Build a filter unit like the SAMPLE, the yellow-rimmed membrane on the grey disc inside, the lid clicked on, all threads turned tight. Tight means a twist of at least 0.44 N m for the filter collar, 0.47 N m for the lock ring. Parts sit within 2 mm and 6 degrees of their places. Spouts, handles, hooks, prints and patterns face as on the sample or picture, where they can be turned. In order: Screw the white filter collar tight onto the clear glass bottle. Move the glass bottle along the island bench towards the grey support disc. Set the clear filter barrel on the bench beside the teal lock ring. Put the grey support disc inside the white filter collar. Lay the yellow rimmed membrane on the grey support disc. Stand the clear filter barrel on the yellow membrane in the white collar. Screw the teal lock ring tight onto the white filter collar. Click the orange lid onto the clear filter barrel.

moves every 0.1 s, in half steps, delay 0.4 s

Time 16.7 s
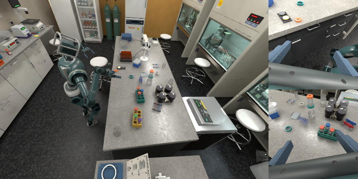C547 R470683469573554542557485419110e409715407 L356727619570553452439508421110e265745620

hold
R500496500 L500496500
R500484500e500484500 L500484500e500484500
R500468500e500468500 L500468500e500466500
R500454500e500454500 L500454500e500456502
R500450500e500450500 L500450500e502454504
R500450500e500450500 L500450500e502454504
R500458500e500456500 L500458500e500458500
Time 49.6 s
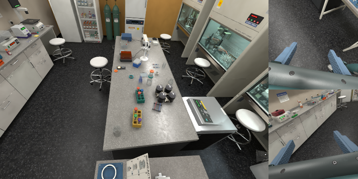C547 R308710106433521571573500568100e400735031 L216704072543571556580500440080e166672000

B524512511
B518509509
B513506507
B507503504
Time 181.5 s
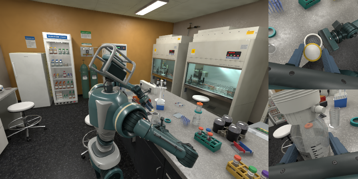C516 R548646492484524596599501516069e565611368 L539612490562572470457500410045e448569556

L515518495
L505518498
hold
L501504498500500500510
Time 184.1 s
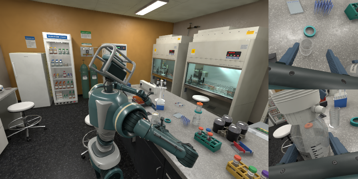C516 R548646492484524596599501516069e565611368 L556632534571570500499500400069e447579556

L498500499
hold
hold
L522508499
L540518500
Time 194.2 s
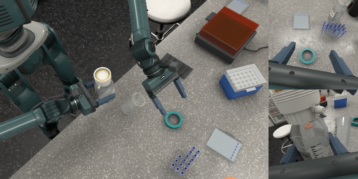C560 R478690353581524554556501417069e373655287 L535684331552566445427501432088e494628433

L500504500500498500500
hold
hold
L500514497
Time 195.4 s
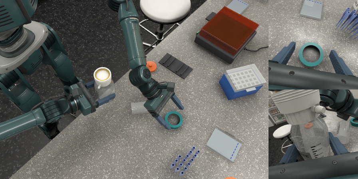C560 R478690353581524554556501417069e373655287 L539706330562565455441500419088e487643422

L503526503497500492500
L504526501
hold
hold
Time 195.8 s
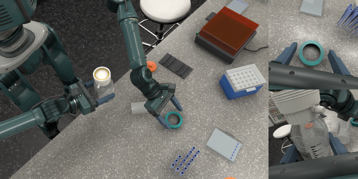C560 R478690354581524554556500417069e373655287 L539707330559568456441499419075e486643421

hold
L504514501
L504500501496498490517
L504490499
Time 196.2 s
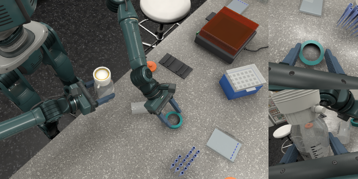C560 R478690354581524554556500417069e373655287 L538708330559568456440499420061e486643421

L504478499e506486506
L504454499
L501430499
L500416500
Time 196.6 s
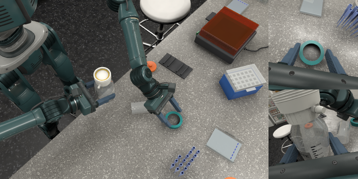C560 R478690353581524554556501417069e373655287 L538707330559567456441500420069e487643422

L500406500
L500418500
L500442500
L500470500
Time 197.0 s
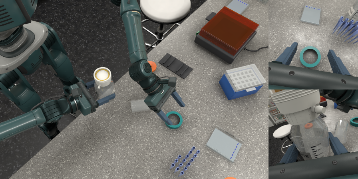C560 R478690353581524554556501417068e373654287 L539695330562565455441501419078e489638424

hold
hold
hold
hold
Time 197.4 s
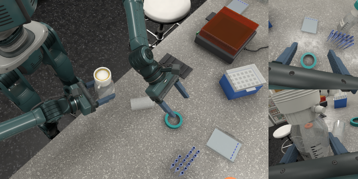C560 R478690353581524554556501417068e373654287 L539680330562565455441501419078e492629427

hold
hold
L500500500
R496500493500502500500 L496498501503504503500
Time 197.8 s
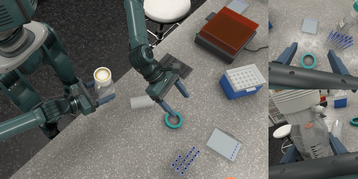C560 R478690353581524554556501417068e373654287 L539680330562565455441501419078e492628427

R484498473500508500500e459520502 L482496504511516503500
R470498451500514500500e432524506 L465492510521530504500e510470518
R459500431500518500500e415516506 L449490514530542507500
R453498420501522499500e411504505 L443488517534550508500
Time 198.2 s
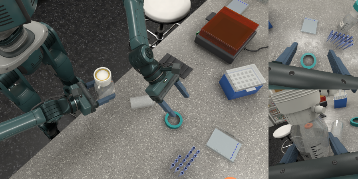C560 R478690353581524554556501417068e373654287 L539680330561565455441501420078e492628427

R450500417501522499500e417488505 L442490519535552507500
R449500415500522500500e422478502 L441488520535554507500
R450500414500522500500 L441488520537554508500
R450500417500522500500 L442490521537552508500
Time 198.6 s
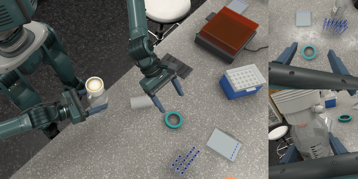C560 R471690341586525545546501411068e360658287 L530678332547575454422511438078e493623430

R450500414500524500500 L442490521537552508500
R454500424500522500500 L444494523535552507500
R464500439500516500500 L449496523535554507500
R476500459500510500500 L456502521537552508500
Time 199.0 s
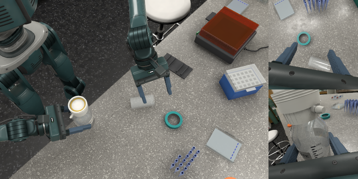C560 R460690322592524530530501405068e343653287 L517675337525589461404517478078e494617433

R489500480 L459508519537552508500
L466512517535552501500
L475516517531548491500
L484518513527544482500
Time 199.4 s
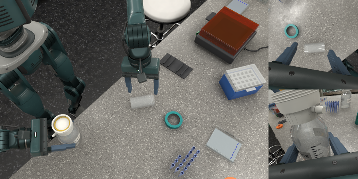C560 R451690307596524516517501401068e333643286 L505674342507598480403512522078e493614428

L490522510523542474500
L494524509521542470500
L499526507521542470500
L499528504521542470500
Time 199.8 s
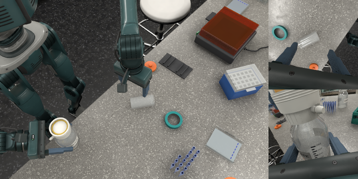C560 R450690306596524515516501401069e332642286 L499677346506600503418504558078e489614419

L501532501520540469500
L504534501520540469500
L506536500520542472500
L507536499518538473500
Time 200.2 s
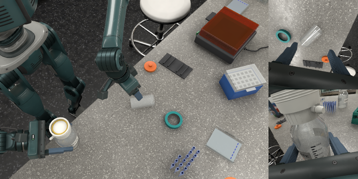C560 R450690306596524515516501401069e332642286 L498683348530594513442507581078e486613414

L506530497515530479500
L503518497510520484500
L500508500504510493500
hold
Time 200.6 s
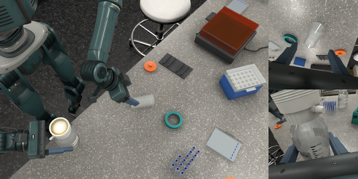C560 R450690306596524515516501401069e332642286 L499690348555583513472504596078e482613409

L501500501
hold
L501506501
L506524503500498500500
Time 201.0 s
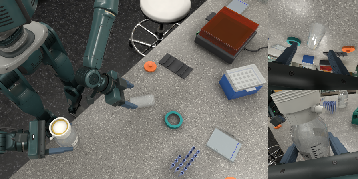C560 R450690306596524515516501401068e332642286 L499694347564576510485500599078e480615405

L510540504
L511546503
L510544504
L508538503
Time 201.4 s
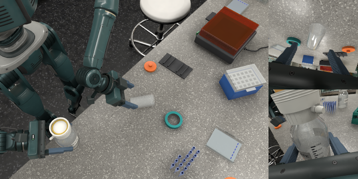C560 R450690306596524515516501401068e332642286 L500695348564577510485500599078e480615406

L504532501
L503528500
L503524500
L503512500
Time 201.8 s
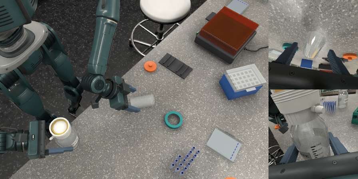C560 R450690306596524515516501401068e332642286 L502705348563577511484500599078e480621405

hold
L500500500500500500463
hold
hold
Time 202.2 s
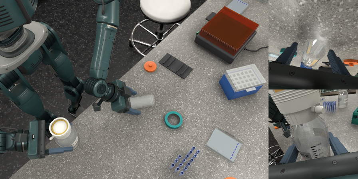C560 R450690306596524515516501401068e332642286 L503711348563577511484500599078e479626404

hold
hold
hold
hold
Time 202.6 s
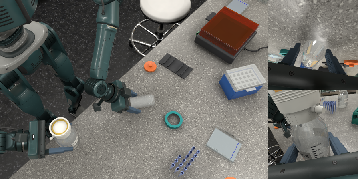C560 R450690306596524515516501401068e332642286 L503711348563577511484500599059e479626404

L500498500500500500492
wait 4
L500500500500500500504
hold
hold
L500480503
L501460504499498501500
L503456506496494507500
L503464511493490513500
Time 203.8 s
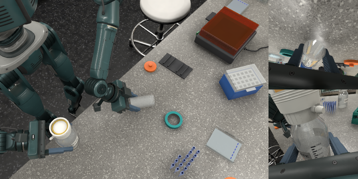C560 R450690306596524515516501401068e332642286 L503711348563577511484500599046e479626404

L507468518489484523500
L509470523485478530500
L510472524485474533500
L509472525483474534500
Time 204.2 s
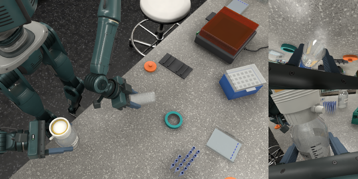C560 R450690306596524515516501401068e332642286 L503704349561578511482501598046e481622406

L511470525483474534500
L510470524483476534500
L506470523483476534500
L501468521483474534500
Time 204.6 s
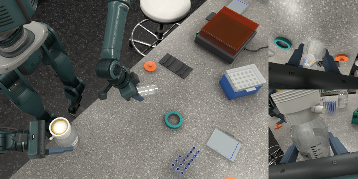C560 R450690306596524515516501401068e332642286 L505697354543590510466505594046e488617416

L497468520483474534500
R501498504 L493468518482474533500
R513498521499496499500 L489462520480474528500
R526498542499490499500 L483454520476474524500
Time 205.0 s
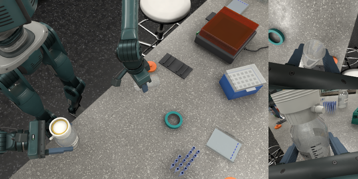C560 R450690306596524515516501401068e332642286 L507691359517599503448506585046e493616429

R538498563500482500500 L473446518472472520500e507486581
R547498580500478500500 L462442519469470517500
R551498585500478500500 L452440517468470516500
R550498586501478499500e561544504 L448440516468470516500
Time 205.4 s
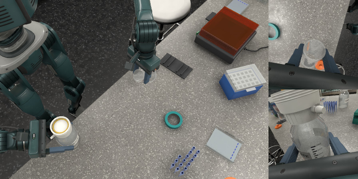C560 R451690308596524516517500401068e333643286 L505683363493599490431503572046e496617441

R550498583501478499500e572526498 L446440514468470516500
R550498583500478500500e579516497 L446440514468472516500
R548498585500476500500e585506497 L448438516469472514500
R544500580499478501500e588496494 L448436516469470514500
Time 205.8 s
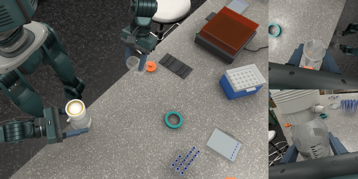C560 R461690324592525531531500405069e342654288 L498670367485593465416507554046e497615460

R537500568499482501500e582486494 L446438517468470516500
R527498547500488500500e565478494 L451440516469472514500
R513498524 L459450513475476511500
R503498506500498500500 L469464509482482510500
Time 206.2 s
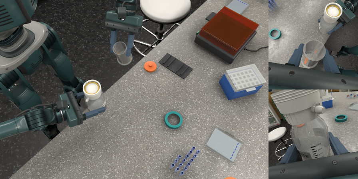C560 R472690342586524546547501412068e359658288 L486657370487580441405508532046e493614478

L482480504490492507500
R500498497 L496492501497498503500
hold
hold
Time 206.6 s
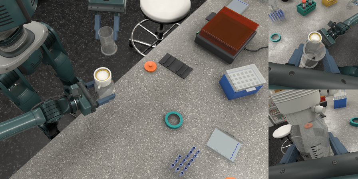C560 R478690353581524554555501417068e372656287 L475644374494563423400503509046e487614490

L498504476
L498506451
L497506435
L497506432
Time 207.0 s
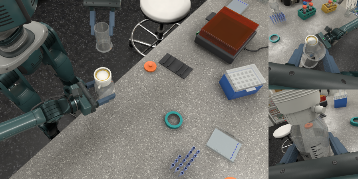C560 R478690353580524554556501417068e373655287 L473642374496560420400500505046e486614492

L495506434e522490426
L496506436
L497508452
L498514470
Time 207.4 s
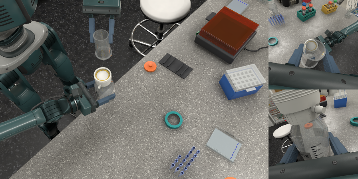C560 R478690353580525554556501417068e373655287 L473643365495560420400500506046e491613483

L500516489
L500518497
L500520500
L500518500
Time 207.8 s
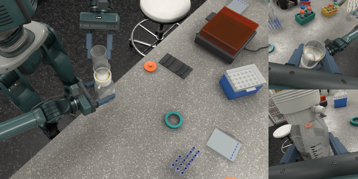C560 R478690353580524554556501417068e373655287 L472644352495560420400500506046e495612468

L499510501
L499506501
hold
hold
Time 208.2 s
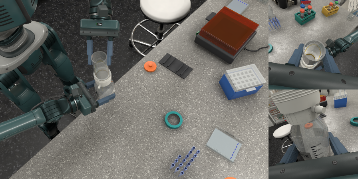C560 R478690353580524554556501417069e373655287 L472648350496560420400500505046e496614466

L500502500501500499534
L500500500
hold
hold
hold
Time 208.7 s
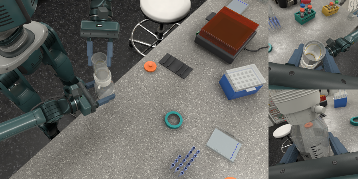C560 R478691353580525554556501417068e373655287 L472649350495560420400500505046e496615466

L500496503
L500482520
L504462535
L519438541500494500500e486468545
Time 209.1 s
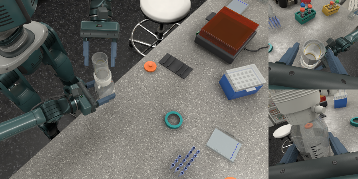C560 R478690353580524554556501417068e373655287 L472649350496560420400500505078e496615466

L535424532500488500508e486464540
L559436505500482500500e493474510
L581456478501478501500e501480482
L590482460501478501500e507488462
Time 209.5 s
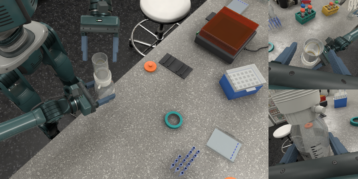C560 R478690353580524554556501417068e373654287 L473645354496560420400500505080e495613470

L592498453501480501500e508492455
L595504450500480500500
L595506450501478499500
L593514452501476499500
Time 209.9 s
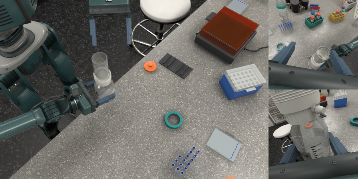C560 R478690353580524554556501417068e373655287 L485632356506560420400500493088e493607473

L590522452501476499500
L586536456500476500500
L580552459500474500500
L569572467501472499500e500520443
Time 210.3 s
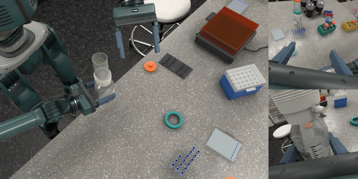C560 R478690353580524554556501417068e373655287 L505632345517561423403499478088e495606462

L555584473501474499500
L540594483500476500500
L527602490500476500500
L517604494501478499500
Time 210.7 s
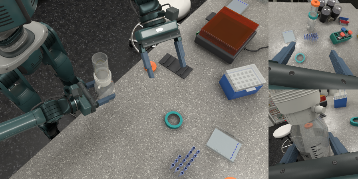C560 R478690353580525554556501417068e373655287 L524640335531562428408499460088e496609449

L513602496501480499500
L511604497500480500500e490550470
Re499504501 L510604499500480500500
L510600499501480501500
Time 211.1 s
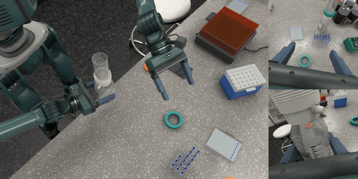C560 R478690353580524554556501417068e373654287 L535662331545563437419499442088e495620438

L510598499503480500500
L508578500501484499500
L506558500500488500500
L503530500
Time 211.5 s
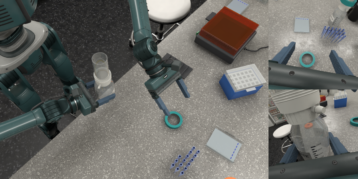C560 R478690353580524554556501417068e373654287 L537682330553563444427500431088e494629433

L500508500500498500500
hold
hold
L499518499
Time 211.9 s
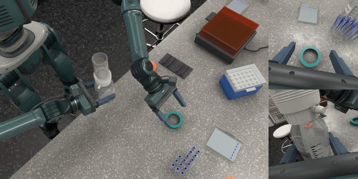C560 R478690353580524554556501417068e373655287 L539700330559564451436500423088e489640426

L499540499
L499548501
L499540501
L500522500
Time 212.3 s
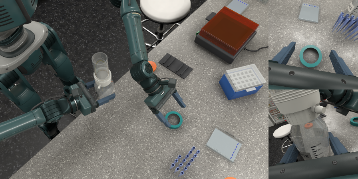C560 R478690353580524554556501417068e373655287 L539701330560564452437500422088e489641425

L500508500
hold
L500500500500500500472
hold
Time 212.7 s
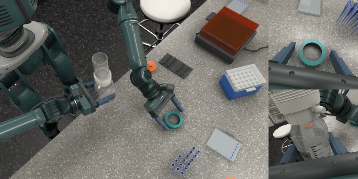C560 R478690353580524554556501417068e373655287 L539711330560564452437500422088e486646423

hold
hold
hold
hold
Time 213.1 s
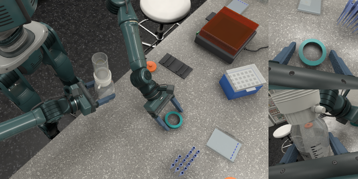C560 R478690353580524554556501417068e373655287 L539711330560564452437500422081e486646423

hold
L499498501500500500490
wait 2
L500500500
hold
